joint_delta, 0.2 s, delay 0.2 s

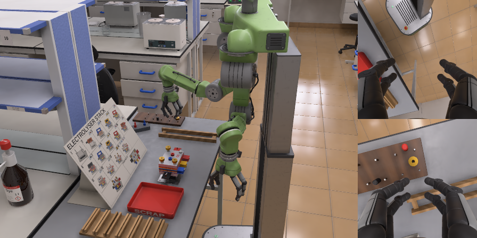R joints 28 -21 61 63 51 -139 -131, 392 -376 76, -10 1 -100, -91 41 9, 30, tips 19 -23 147, 18 23 146, -18 23 147, -18 -24 146. L joints 78 -66 57 119 55 -141 -57, 114 346 131, 0 0 -100, -83 56 0, 93, tips 18 54 147, 18 -54 147, -18 -55 146, -18 55 147. Torso joints 817. Base. Camera 180 1517 1076, 8 -88 -48, -100 -8 -4

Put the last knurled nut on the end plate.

R600517439543515577337501t500499500i500500500m500500500r500501500 L499500500500499500501501t500500500i500499500m500499500r500501500 B500500500
